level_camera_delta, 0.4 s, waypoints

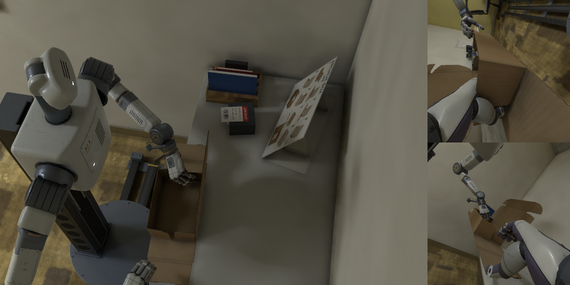R -301 1736 527, 32 71 63, 32 -70 64, 71, tips 15 4 124, 21 89 126, 4 89 125, -12 90 122, -28 91 108. L -146 1773 919, 65 76 -10, 14 1 99, 0, tips 16 -38 124, 22 -50 124, 5 -51 126, -12 -51 121, -28 -50 109. Camera 1793, -2 85 52, 100 3 0

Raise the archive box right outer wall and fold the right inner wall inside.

R519542520501500500499t500500500i500500500m500500500r500500500l500500500 L499515505501500499500t502474488i498511494m500508496r500502499l501502499
